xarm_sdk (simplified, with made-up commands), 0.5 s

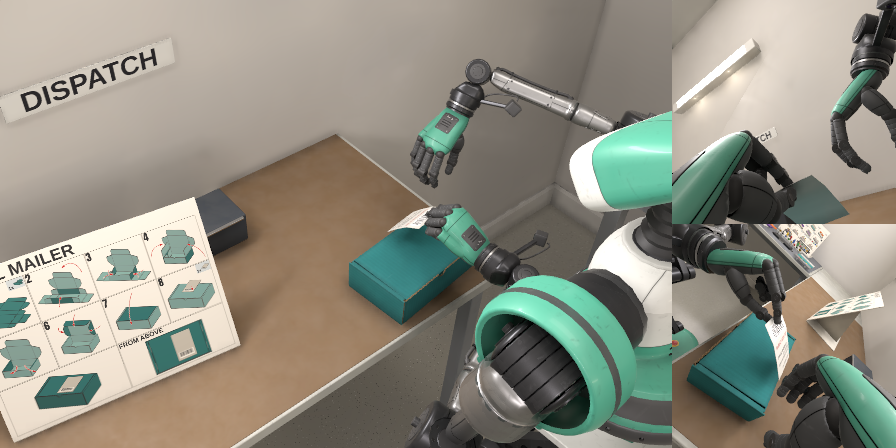R 532 -173 161, 1 0 -100, -9 100 0, 40, tips 15 19 125, 21 74 125, 4 74 125, -12 75 121, -28 77 109. L 447 -56 172, 89 -3 -45, -45 -22 -87, 0, tips 16 -41 123, 17 -51 125, 6 -45 63, -10 -43 56, -22 -42 51. Base. Camera -209 762 1137, 54 -48 -69, -65 -76 1
right.set_servo_cartesian([532.4, -172.8, 161.3, 179.8, 0.4, -174.7])
right.set_gripper_position(350)
right.move_thumb(15.0, 19.4, 124.6)
right.move_index(21.1, 73.5, 125.3)
right.move_middle(4.3, 74.3, 125.2)
right.move_ring(-12.4, 74.5, 121.4)
right.move_little(-27.8, 76.7, 109.2)
left.set_servo_cartesian([446.9, -55.9, 172.5, -117.5, -12.3, -85.7])
left.set_gripper_position(0)
left.move_thumb(15.5, -40.8, 123.0)
left.move_index(16.7, -51.0, 124.7)
left.move_middle(6.3, -44.9, 62.9)
left.move_ring(-10.3, -43.1, 56.2)
left.move_little(-21.8, -41.6, 51.3)
base.move(0.0, 0.0, 0.0)

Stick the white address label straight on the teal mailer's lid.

right.set_servo_cartesian([530.1, -139.3, 147.4, 179.8, 0.4, -175.2])
right.set_gripper_position(352)
right.move_thumb(14.8, 19.0, 124.8)
right.move_index(21.1, 73.7, 125.4)
right.move_middle(4.3, 74.4, 125.3)
right.move_ring(-12.4, 74.6, 121.3)
right.move_little(-27.8, 76.8, 109.2)
left.set_servo_cartesian([441.3, -61.0, 141.1, -117.5, -6.8, -83.9])
left.move_thumb(18.2, -51.0, 119.1)
left.move_index(19.3, -39.7, 119.8)
left.move_middle(6.3, -44.9, 62.7)
left.move_ring(-10.6, -42.6, 55.7)
left.move_little(-21.1, -40.8, 52.0)
base.move(0.2, 0.2, 0.0)
